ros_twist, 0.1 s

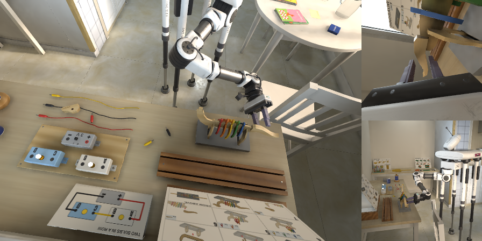R 778 -53 841, 95 -31 -10, -21 -34 -92, 36. Base. Camera 914 -536 1432, -41 24 -88, 38 92 8

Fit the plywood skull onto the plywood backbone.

twist: {linear: {x: -0.162, y: 0.053, z: 0.020}, angular: {x: 0.00, y: 0.00, z: 0.00}}
gripper: {position: 0.036}
cmd_vel: {linear: {x: 0.000, y: 0.000}, angular: {z: 0.00}}
